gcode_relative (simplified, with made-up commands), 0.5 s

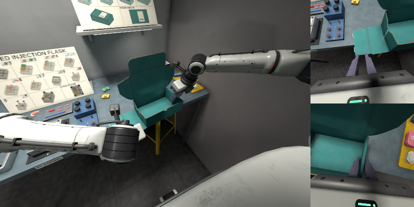R 534 -314 844, 35 6 -94, 22 -98 2, 22. L 395 14 841, 54 8 -84, 15 -99 0, 23. Base. Head -22 44. Camera 146 -31 1253, 67 -27 -69, -38 -93 0

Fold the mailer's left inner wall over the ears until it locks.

T1 G91 G1 X-0.3 Y0.8 Z-19.0 A1.0 B0.6 C-2.5 S0.0
T2 G91 G1 X-20.0 Y14.1 Z-22.1 A0.0 B-1.6 C0.2 S19.6
